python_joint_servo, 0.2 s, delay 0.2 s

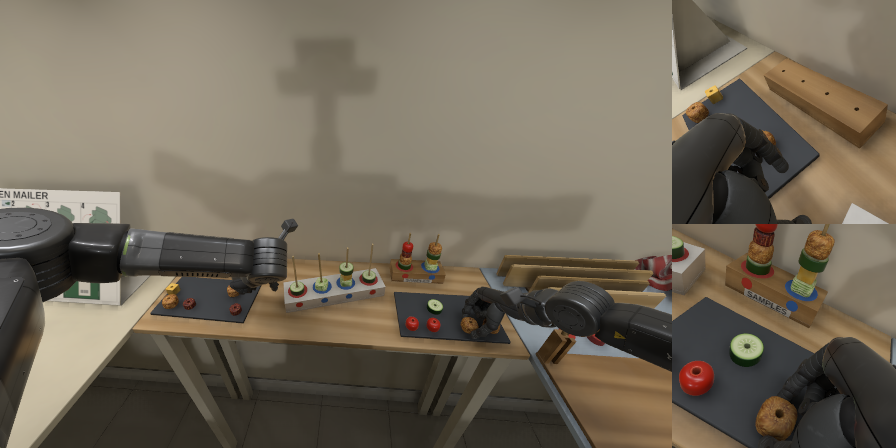R joints 86 61 -103 99 -99 32 -143, 515 -237 29, -7 34 -94, 98 19 0, 19, tips 15 21 124, 15 66 126, 7 43 73, -9 41 66, -21 39 59. L joints 101 43 -116 107 54 -89 151, 522 273 69, 33 -9 -94, -25 -97 0, 27, tips 16 -18 124, 15 -76 125, 6 -43 71, -10 -40 62, -22 -40 57. Torso joints 336. Base. Camera 88 14 549, 83 14 -54, 16 -99 0
right.servo_j([1.503, 1.067, -1.804, 1.721, -1.725, 0.554, -2.503])
right.gripper.move(0.019)
right.move_thumb(0.015, 0.021, 0.124)
right.move_index(0.015, 0.066, 0.126)
right.move_middle(0.007, 0.043, 0.073)
right.move_ring(-0.009, 0.041, 0.066)
right.move_little(-0.021, 0.039, 0.059)
left.servo_j([1.758, 0.752, -2.019, 1.862, 0.943, -1.550, 2.635])
left.gripper.move(0.027)
left.move_thumb(0.016, -0.018, 0.124)
left.move_index(0.015, -0.076, 0.125)
left.move_middle(0.006, -0.043, 0.071)
left.move_ring(-0.010, -0.040, 0.062)
left.move_little(-0.022, -0.040, 0.057)
torso.move(0.336)
base.move(0.000, 0.000, 0.000)

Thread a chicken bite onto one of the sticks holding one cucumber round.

right.servo_j([1.600, 0.974, -1.763, 1.717, -1.720, 0.677, -2.403])
right.gripper.move(0.003)
right.move_thumb(0.016, 0.029, 0.123)
right.move_index(0.016, 0.058, 0.123)
right.move_middle(0.007, 0.044, 0.068)
right.move_ring(-0.010, 0.041, 0.060)
right.move_little(-0.020, 0.039, 0.056)
left.servo_j([1.810, 0.980, -2.079, 1.836, 0.910, -1.460, 2.510])
left.move_thumb(0.015, -0.018, 0.124)
left.move_index(0.015, -0.076, 0.126)
left.move_middle(0.006, -0.043, 0.074)
left.move_ring(-0.010, -0.040, 0.065)
left.move_little(-0.021, -0.040, 0.059)
torso.move(0.334)
